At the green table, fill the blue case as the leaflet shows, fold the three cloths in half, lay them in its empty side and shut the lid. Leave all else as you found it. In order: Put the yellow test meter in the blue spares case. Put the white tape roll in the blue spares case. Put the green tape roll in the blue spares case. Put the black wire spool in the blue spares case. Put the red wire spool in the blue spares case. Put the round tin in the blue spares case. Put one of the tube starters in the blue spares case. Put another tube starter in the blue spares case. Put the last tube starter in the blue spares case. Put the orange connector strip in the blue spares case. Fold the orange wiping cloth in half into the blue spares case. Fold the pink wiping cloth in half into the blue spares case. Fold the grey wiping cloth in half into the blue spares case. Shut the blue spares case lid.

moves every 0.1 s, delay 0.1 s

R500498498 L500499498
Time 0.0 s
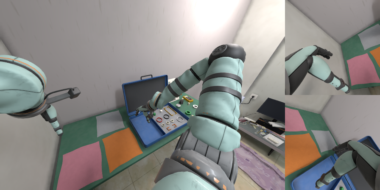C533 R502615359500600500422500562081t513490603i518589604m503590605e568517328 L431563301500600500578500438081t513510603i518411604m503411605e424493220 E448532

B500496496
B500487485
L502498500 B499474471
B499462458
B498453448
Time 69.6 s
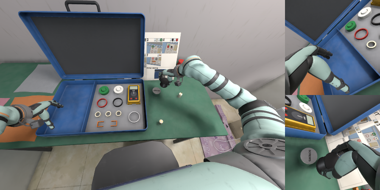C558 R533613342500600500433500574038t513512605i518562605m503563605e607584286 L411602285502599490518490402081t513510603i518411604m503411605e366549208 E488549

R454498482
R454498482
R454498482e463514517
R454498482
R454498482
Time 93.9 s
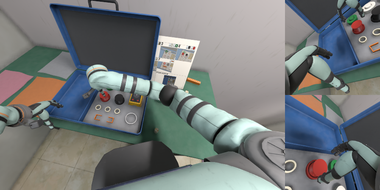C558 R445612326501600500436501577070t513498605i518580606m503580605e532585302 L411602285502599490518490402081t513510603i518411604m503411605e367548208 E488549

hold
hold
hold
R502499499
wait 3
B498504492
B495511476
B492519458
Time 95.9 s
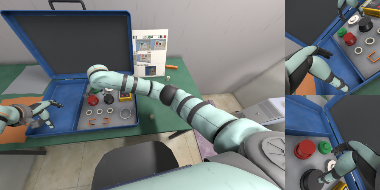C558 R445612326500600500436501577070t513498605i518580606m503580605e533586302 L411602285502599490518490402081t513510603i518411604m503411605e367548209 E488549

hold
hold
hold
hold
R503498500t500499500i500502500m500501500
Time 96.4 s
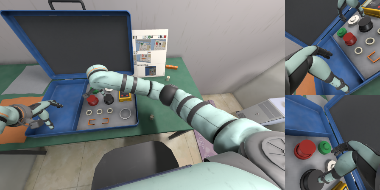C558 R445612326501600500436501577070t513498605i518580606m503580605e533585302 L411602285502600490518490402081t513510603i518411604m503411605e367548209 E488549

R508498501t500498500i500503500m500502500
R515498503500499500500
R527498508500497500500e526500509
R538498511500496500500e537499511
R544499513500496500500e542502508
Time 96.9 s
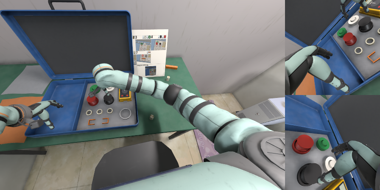C558 R454612329501600500434500575074t513496605i518583606m503582605e545586305 L411602285502599490518490402081t513510603i518411604m503411605e367548208 E488549

R546499514500496500500
R547498514500496500500
R547498514500496500500
R546499514499496500500
R546499514499497500500
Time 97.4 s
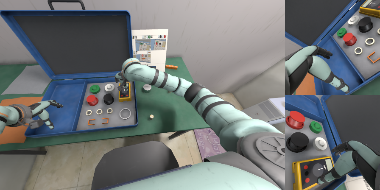C558 R479612337500600500428499570074t513496605i518583606m503582605e569587305 L411602284502600490518490402081t513510603i518411604m503411605e367548208 E488549

R547500513500497500500
R547502511
R544505509500499500500
R540508508
R533512506
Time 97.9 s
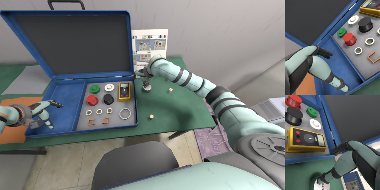C558 R504614343499600500425499567074t513496605i518583606m503582605e590586298 L411602285502600490518490402081t513510603i518411604m503411605e366548208 E488549

R523515503
R512514501
R504510500500500499500
R500504499
R500500499
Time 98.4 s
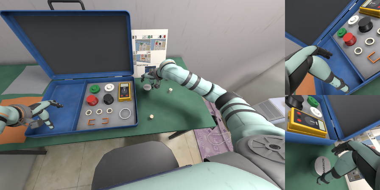C558 R512621345500600500425500567074t513496605i518583606m503582605e594588294 L411602285502599490518490402081t513510603i518411604m503411605e366548208 E488549

hold
hold
R500502499
R500507499
R500513499
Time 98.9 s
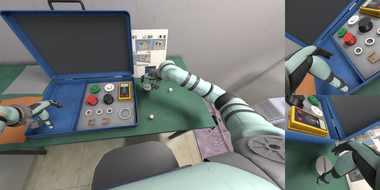C558 R512623345500600500425500567074t513496605i518583606m503582605e594589294 L411602285502599490518490402081t513510603i518411604m503411605e366548208 E488549

R500517499
R500514499
R501509499500499500500
R501504499
hold
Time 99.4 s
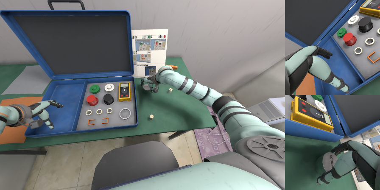C558 R512630345500600500425500566074t513496605i518583606m503582605e593592292 L411602285502599490518490402081t513510603i518411604m503411605e366548208 E488549

hold
Rt500502500i500498500m500497500
Rt500504500i500496500m500495500
Rt500504500m500495500
Rt500504499i500497499m500495500
Rt500504499i500497499m500495500
Rt500504500i500496500m500495500
Rt500506500i500494500m500495500
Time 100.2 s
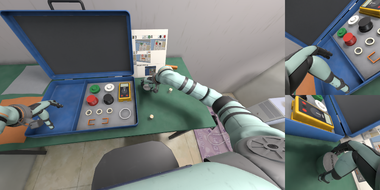C558 R512630345500600500425500566061t513502604i518577605m503575605e593592292 L411602285502599490518490402081t513510603i518411604m503411605e366548208 E488549

Rt500506500i500494500m500495500
Rt500505500i500495500m500495500
Rt499500500i500494500m500495500
Ri500495500m500501500
Rt500501500i500499500m500499500
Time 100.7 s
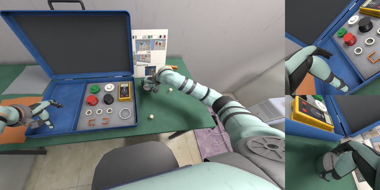C558 R512630345500600500425500566051t513506604i518569605m503569605e593592292 L411602285502599490518490402081t513510603i518411604m503411605e366548208 E488549

Rt501510500i500497500m500498500
Rt501518498i500493499m500495499
Rt501522498i500488499m500493499
hold
Rt501521497i499487498m500491498
hold
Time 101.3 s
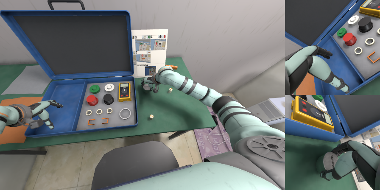C558 R512630345500600500425500566048t513509604i518569605m503569605e593592292 L411602285502599490518490402081t513510603i518411604m503411605e366548208 E488549

hold
R501493499
R501487499
R500478499e500494505
R499470497
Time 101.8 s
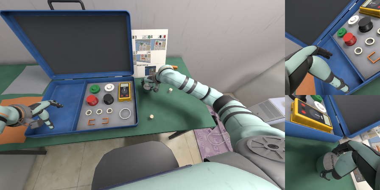C558 R512626344500600500425500566048t513508604i518568605m503569605e594590293 L411602284502599490518490402081t513510603i518411604m503411605e366548208 E488549

R494470491
R489475484
R483483475500499501500
R478491467500498501500
R475495463500497500500
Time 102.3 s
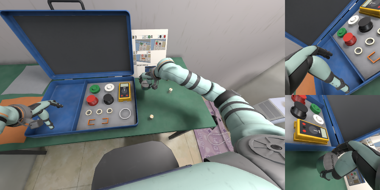C558 R506614336499600500424499565048t513508604i518568605m503569605e591587297 L411602284502599490518490402081t513510603i518411604m503411605e366548208 E488549

R473497460500497500500
R472498459499497500500
R473498460499498500500
R473498460500498500500
R474499461500497500500e470513500
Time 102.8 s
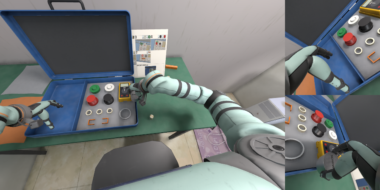C558 R490614314500600500421500562048t513508604i518568605m503569605e578592299 L411602284502599490518490402081t513510603i518411604m503411605e366548208 E488549

R477501466
R482505472499498501500
R488511481
R494515489500499500500
R499513495
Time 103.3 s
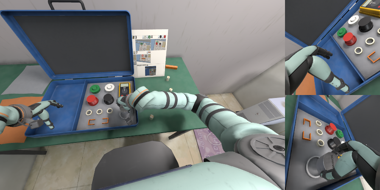C558 R480618299500600500419500559048t513508604i518568605m503569605e569599296 L411602285502599490518490402081t513510603i518411604m503411605e367548208 E488549

R501508499
R501503499
R501500499
hold
hold
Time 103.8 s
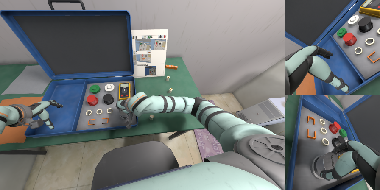C558 R479622299500600500419500559048t513508604i518568605m503569605e569600295 L411602285502599490518490402081t513510603i518411604m503411605e367548208 E488549

hold
R501500499
R501502499
R501503499
R501503499
R501503499
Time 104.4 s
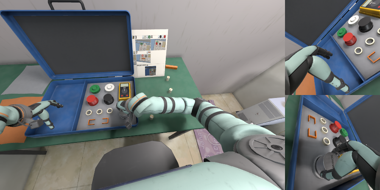C558 R479624299500600500419500559048t513508604i518568605m503569605e570601294 L411602285502599490518490402081t513510603i518411604m503411605e366548208 E488549

R501504499
R501504499
R501504500
R501503500
R501502499
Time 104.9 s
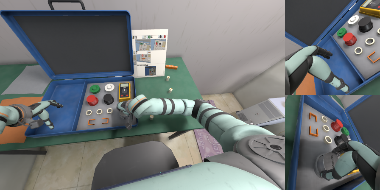C558 R479627299500600500419500559048t513508604i518568605m503569605e570602293 L411602285502599490518490402081t513510603i518411604m503411605e366548208 E488549

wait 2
Rt500516498i500490499m501494499
Rt500505500i500497500m500498500
Rt500499500i500501500m500501500
Rt500499500i500501500m500501500
Rt500499500i500502500m500502500
Rt500498500i500502500m500502500
Rt500495500i500506500m500506500
Rt500493500i500508500m500507500
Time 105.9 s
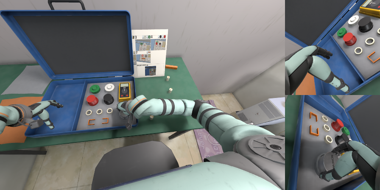C558 R479627299500600500419500559055t513505604i518572605m503573605e570602293 L411602285502599490518490402081t513510603i518411604m503411605e366548208 E488549

Rt500495500
R501499499
R501498499i500501500
R501491499
R501483500
R501480499
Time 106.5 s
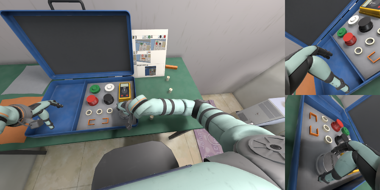C558 R479625299500600500419500559066t513500604i518579605m503578605e570601294 L411602285502599490518490402081t513510603i518411604m503411605e366548208 E488549

R500481499
R500488499
hold
hold
hold
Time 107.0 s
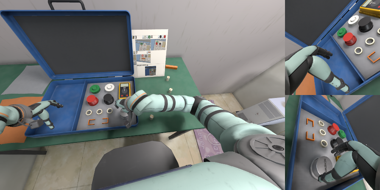C558 R479619299500600500419500559066t513500604i518579605m503578605e568599296 L411602285502599490518490402081t513510603i518411604m503411605e366548208 E488549

R505499499500498500500t500506500i500494500m500494500
R511499498500496500500t500511500i500488500m500489500
R518498497500492500500t500502500i500498500m500499500
R525498496500488500500t500508500i500495500m500498500
R529499496500487500500t500503500i500496500m500496500
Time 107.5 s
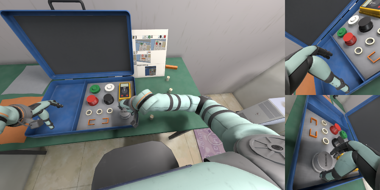C558 R487619298500600500412500548054t513506605i518572605m503573605e578597296 L411602285502599490518490402081t513510603i518411604m503411605e367548208 E488549

R531500496500486500500i500495500m500495500
R532500495500486500500t500503500i500497500m500495500
R533500495500487500500t500507500i500496500m500499500
R535501495500490500500t500501500i500499500m500499500
R536503495500493500500t500504500i500497500m500498500
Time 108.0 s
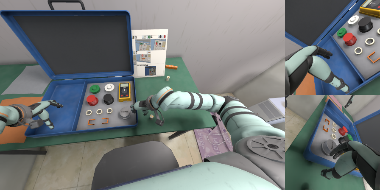C558 R504620295499600501403499526041t513513605i518565605m503568605e599589289 L411602285502599490518490402081t513510603i518411604m503411605e366548208 E488549

R536505495t500499500i500501500m500499500
R532507496t500499500
R519507498
R507506499
R501503499
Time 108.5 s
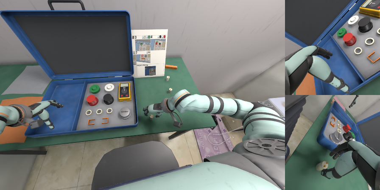C558 R517623294499600501403499523041t513512605i518566605m503566605e613584280 L410602285502600490518490402081t513510603i518411604m503411605e366548209 E488549

R500500499500499500500
hold
hold
R501502499
R500505499
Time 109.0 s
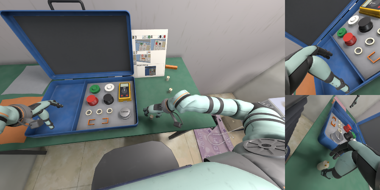C558 R517624294499600500402499522042t513512605i518566605m503566605e613584280 L411602285502600490518490402081t513510603i518411604m503411605e366548208 E488549

R500508499500500499500
R500511499
R500510499
R500506499499501500500
R500502499
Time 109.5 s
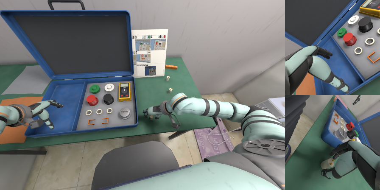C558 R517630294500600500403500523042t513512605i518566605m503566605e612587278 L411602285502600490518490402081t513510603i518411604m503411605e366548208 E488549

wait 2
Rt500503500i500497500m500497500
Rt500505500i500495500m500495500
Ri500495500m500495500
Rt500505500i500495500m500495500
Rt500505500i500495500m500495500
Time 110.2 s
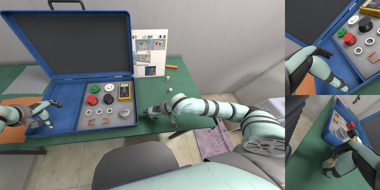C558 R517630294500600499403501523033t513516605i518562605m503562605e612587278 L411602285502599490518490402081t513510603i518411604m503411605e366548208 E488549

Ri500495500m500495500
Rt500505500i500495500m500495500
Rt500505500i500495500m500495500
Rt500505500i500495500m500495500
Rt500505500i500495500m500495500
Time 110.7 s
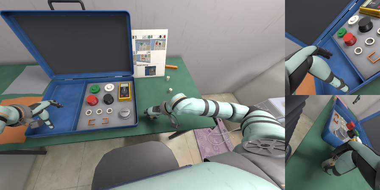C558 R517630294500600499403501523019t513523605i518554605m503554605e612587278 L411602285502599490518490402081t513510603i518411604m503411605e366548208 E488549

Rt500501500i500494500m500494500
Rt500504499i500498499m500499499
Rt500509497i500496498m501499498
Rt501514496i499495498m501498498
Ri499494498
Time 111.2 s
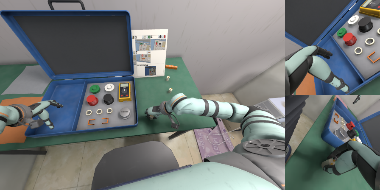C558 R517630294500600499403501523015t513525605i518552605m503553605e612587278 L411602285502599490518490402081t513510603i518411604m503411605e366548208 E488549

Rt500509498m500496499
Rt500507498i500494498
hold
hold
R501495500i500495499m500497499
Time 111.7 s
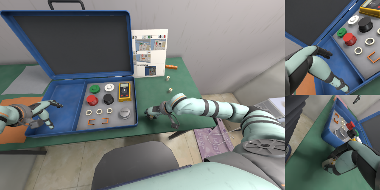C558 R517630294500600499403501523015t513525604i518552605m503552605e612587278 L411602285502599490518490402081t513510603i518411604m503411605e366548208 E488549

R500491501
R497485502501499500500
R493480503
R487478504
R481478505
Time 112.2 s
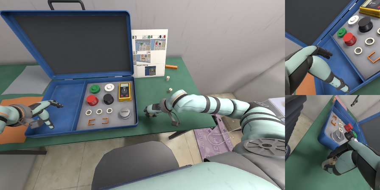C558 R514623295501600500402500522015t513525604i518552606m503552605e609584285 L410602285502600490518490402081t513510603i518411604m503411605e366548209 E488549

R473481505500499500500
R467485505500497500500e464507525
R461490504500496501500e459510523
R458494502500495501500
R456496501501493501500t501509498i499495498
